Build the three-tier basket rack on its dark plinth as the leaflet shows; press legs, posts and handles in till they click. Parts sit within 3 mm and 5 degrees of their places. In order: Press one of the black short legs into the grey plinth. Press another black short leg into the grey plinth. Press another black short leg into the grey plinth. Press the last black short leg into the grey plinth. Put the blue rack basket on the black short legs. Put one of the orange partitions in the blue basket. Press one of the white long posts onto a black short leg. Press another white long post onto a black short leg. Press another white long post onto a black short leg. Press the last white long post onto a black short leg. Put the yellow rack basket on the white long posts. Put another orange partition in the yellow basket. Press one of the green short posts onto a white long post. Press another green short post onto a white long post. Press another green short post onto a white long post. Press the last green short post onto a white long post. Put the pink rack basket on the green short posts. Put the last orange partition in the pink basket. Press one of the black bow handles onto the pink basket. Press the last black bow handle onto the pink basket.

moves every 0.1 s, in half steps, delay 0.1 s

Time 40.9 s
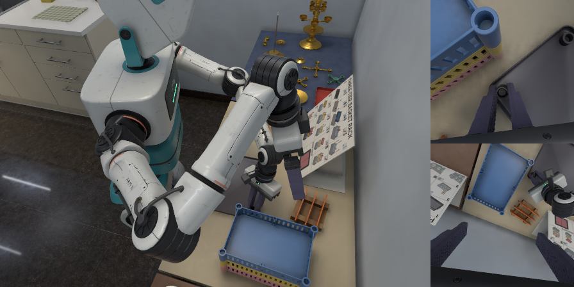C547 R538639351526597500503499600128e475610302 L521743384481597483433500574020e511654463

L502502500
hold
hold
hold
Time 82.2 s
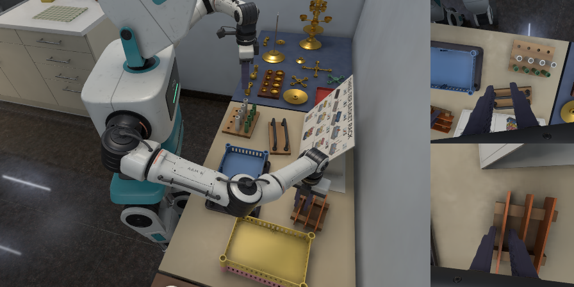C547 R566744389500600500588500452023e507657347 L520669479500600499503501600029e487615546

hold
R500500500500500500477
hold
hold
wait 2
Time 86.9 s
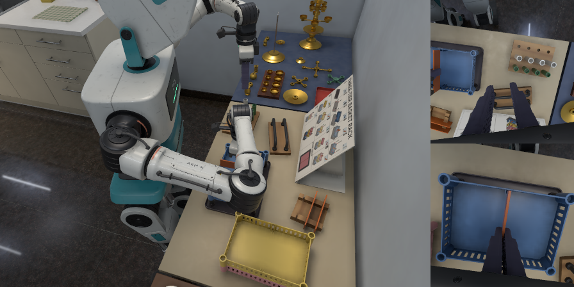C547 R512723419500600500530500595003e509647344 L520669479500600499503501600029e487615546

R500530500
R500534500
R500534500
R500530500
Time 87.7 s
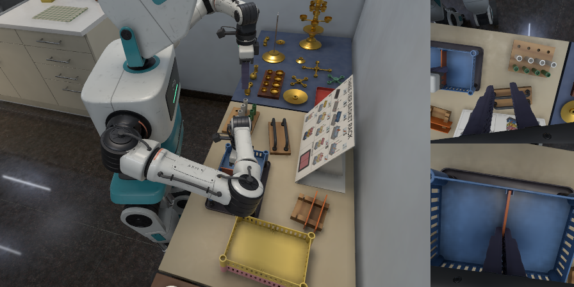C547 R512733419500600500530500595003e508652345 L520669479500600499503501600029e487615546

R500500500
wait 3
R500500500500500500521 L496520510500496500500
R500498500 L492542520500494500500
R500482500 L490566528500492500500
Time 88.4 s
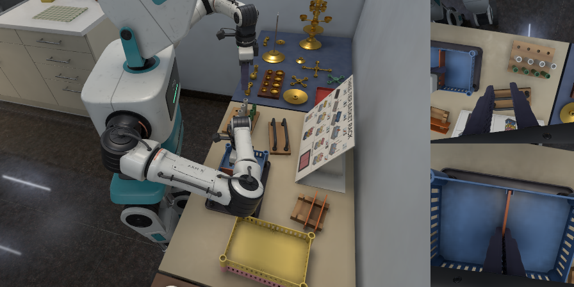C547 R512733419500600500530500595003e508652345 L519673480500600499501501600029e487615547

R500464500 L490580530500490500500
R500456498 L488588530500490500500
R502452492 L488590528500490500500
R510450470500498500500 L490588528500490500500
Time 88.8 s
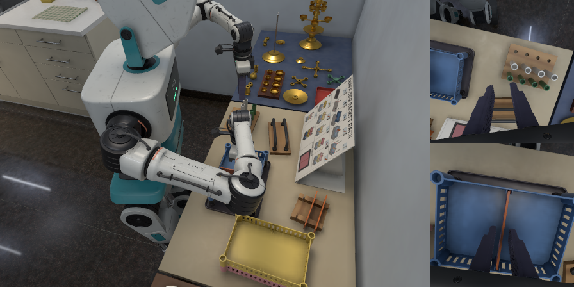C547 R512724418500600500530500595024e509648344 L516693487500600499493501600029e480625553

R516448446500494500500 L490588530500490500500e474522514
R520446430500494500500 L490586528500492500500e478524512
R522448422500494500500 L490582526500492500500e480526510
R524448418500492500500 L492568520500494498500e486518506
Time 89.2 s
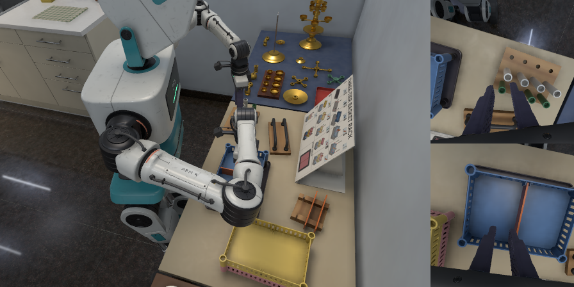C547 R515714407500600501526499596024e506642334 L515710493499600499487500599029e476630556

R524450416498492500500 L496550512500496498500e494512502
R524450416498492500500 L498528506e498508500
R524450416498492502500 Le500502500
R524448416498492502500
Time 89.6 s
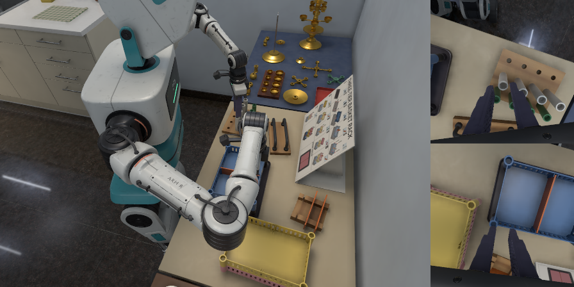C547 R520703388501600501520499598024e497635318 L514719495500600499484501599029e474633556

R524450416500494500500
R526450416500494500500 L500498500
R526450418498492500500
R524450418498492500500
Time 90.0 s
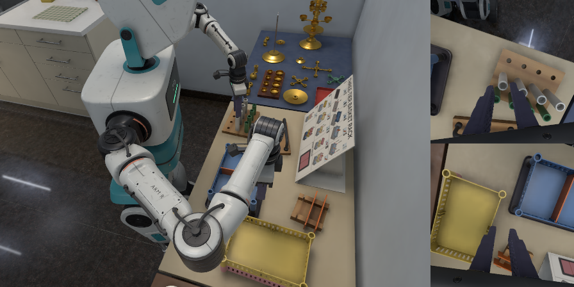C547 R526690367500600501514499599024e484629304 L514719495500600499484501599029e473633557

R524450418498492500500
R524450416498492500500
R524450416498492500500
R524450416498494500500
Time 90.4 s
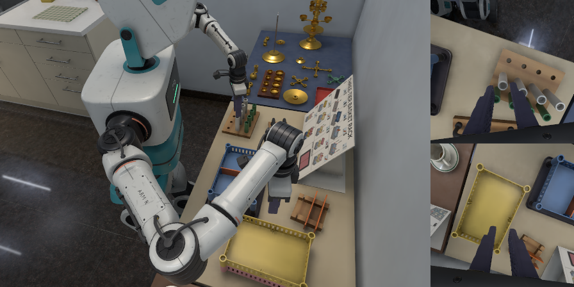C547 R530680351500600501508499600024e477627300 L514719495500600499484501599029e473633557

R524452422498494500500e478484488
R520460434500494500500e484486492
R514470450e490488496
R508484474498498500500e496496498
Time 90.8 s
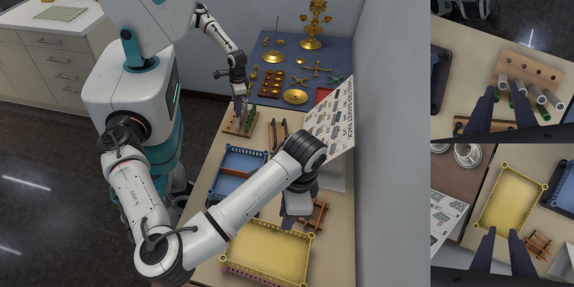C547 R534670335500600502504498600024e473624298 L514719495500600499484501599029e474633557

R504496492
hold
hold
L500524500502498500500
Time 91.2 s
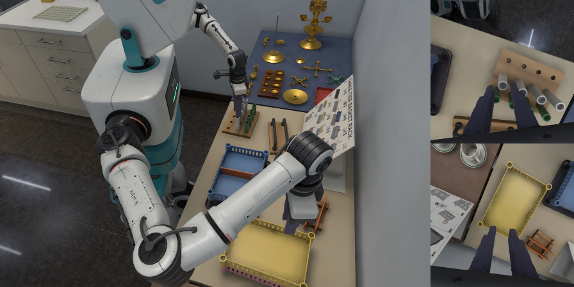C547 R535669333500600501503499600024e472624298 L514719495500600499484501599029e474632556

L500550500
L500560502
L500556500
L500546500500500500500
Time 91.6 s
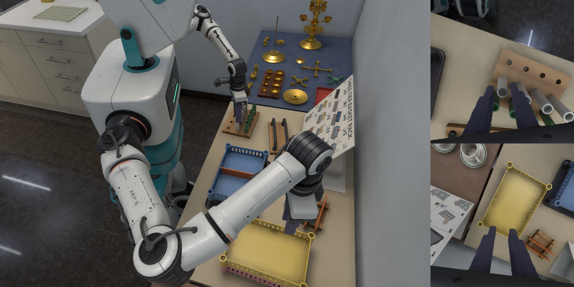C547 R535669333500600500503500600024e472624298 L514729495500600500483500599029e476635555

L500532500
L500516500
hold
hold
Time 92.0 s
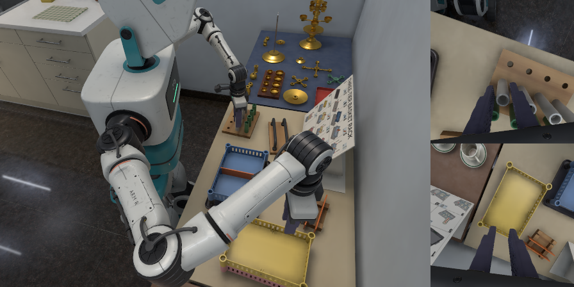C547 R535669333500600500503500600024e472624298 L514735495500600500484500599029e478638554

L500500500500500500471
hold
hold
hold
hold
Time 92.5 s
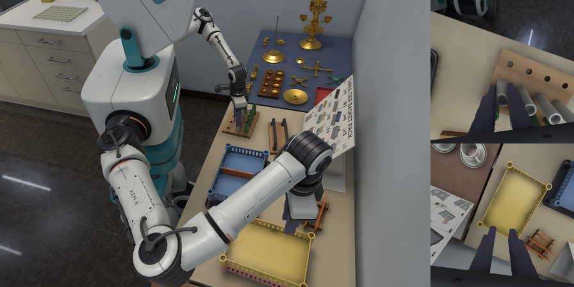C547 R535669333500600501503500600024e472624298 L514735495500600500484499599020e478638554

hold
hold
hold
L500498500
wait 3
L500480500
L500456500
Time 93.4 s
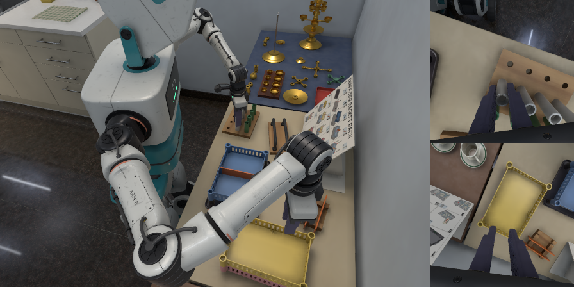C547 R535669333500600501503500600024e472624298 L514735495500600500484499599020e478638554

L500438496
L502430484
L504428458
L506432432500498502500
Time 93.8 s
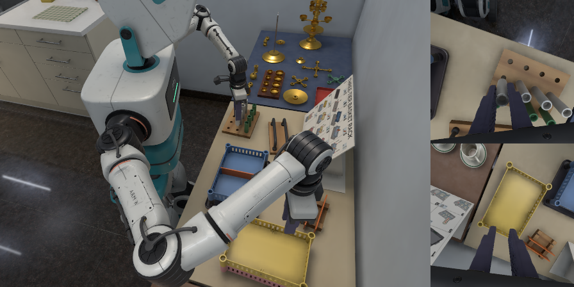C547 R535669333500600500503500600024e472624298 L514721493500600500483500599020e478634554

L508452410e576484454
L510474398e588488438
L510486394500498500500e586494428
L508490392e580498420
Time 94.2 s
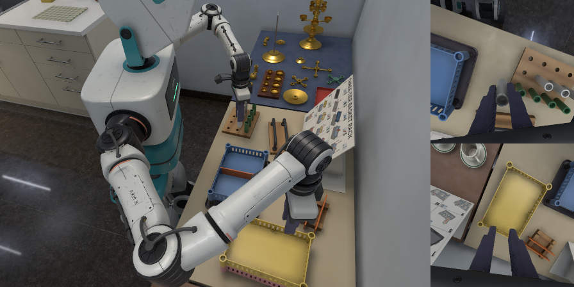C547 R535669333500600500503500600024e472624298 L515712476499600501483499598020e491631545

L510490392498498498500e572498414
L510490392e564500410
L510490392e556500406
L510490392498498500500e548500402
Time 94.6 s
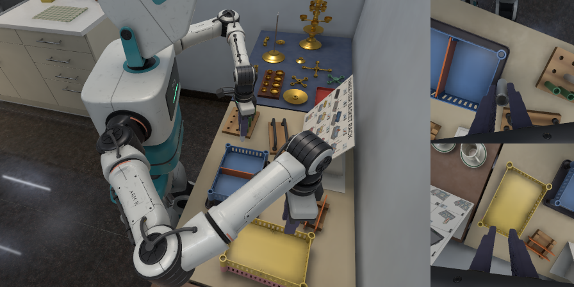C547 R535669333500600500503500600024e473624298 L517709449500600501481499598020e510631519

L510490392e538498400
L510490392
L510490392
L510490392498498498500
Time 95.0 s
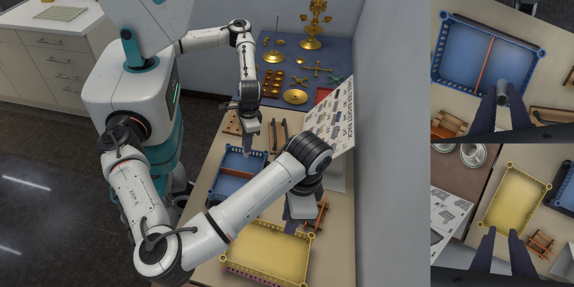C547 R535669333500600500503500600024e473624298 L519707425499600501480499598020e517631496

L510490392
L510490394
L510492394498498500500e492498398
L510494398e484496400
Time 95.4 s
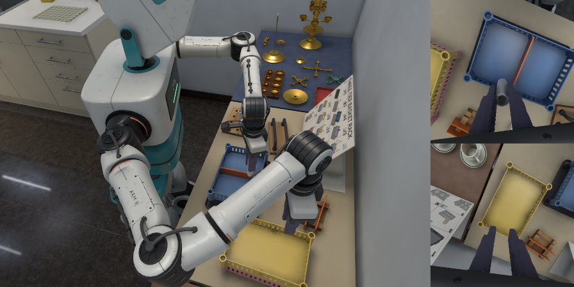C547 R535669333500600500503500600024e473624298 L520705404500600501479499598020e517631479

L510502416
L508510440
L506508468
L504502490498500498500
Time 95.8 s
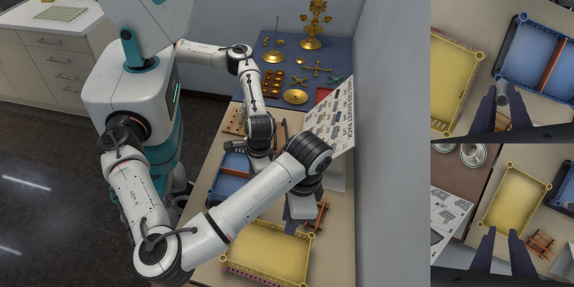C547 R535669333500600500503500600024e473624298 L521706385499600500478499598020e513632459

hold
hold
hold
L500518502
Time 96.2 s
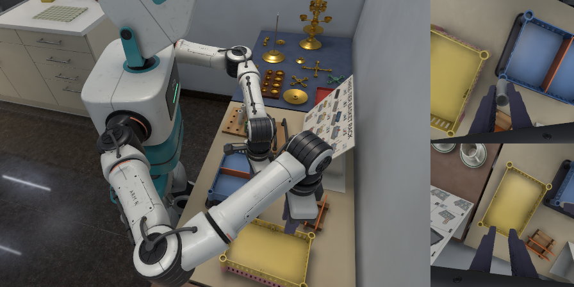C547 R535669333500600500503500600024e473624298 L522706384500600500478500598020e513632459

L500534502
L500534502
L500524500
L500522500
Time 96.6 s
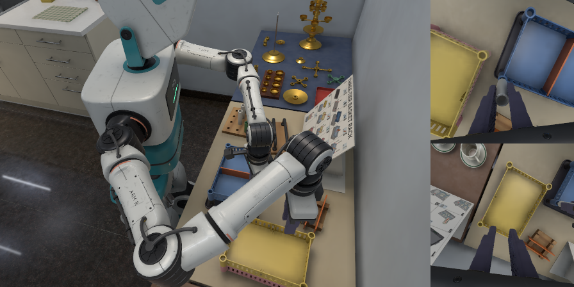C547 R535669333500600501503500600024e472624298 L522711385500600500478500598020e513635459

L500522500
L500520500
L498522502
L498522502
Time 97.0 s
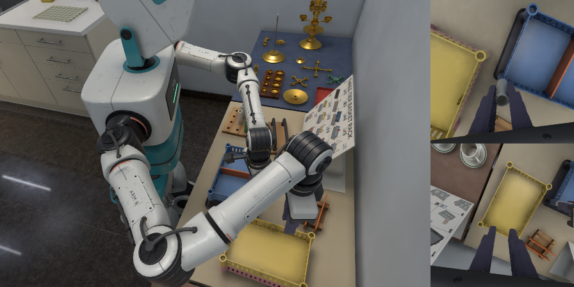C547 R535669333500600500503500600024e473624298 L522716385500600500478500598020e512638459

L498530502502500500500
L498530502
R502502498
hold
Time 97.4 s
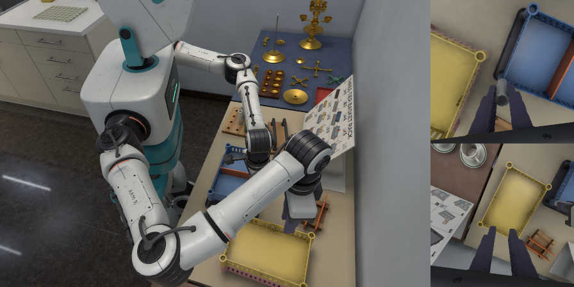C547 R535669333500600500503500600024e472624298 L522716385500600500478500598020e512639458

hold
L500516502
L500506500500500500510
L500504500e500494498
L500502500
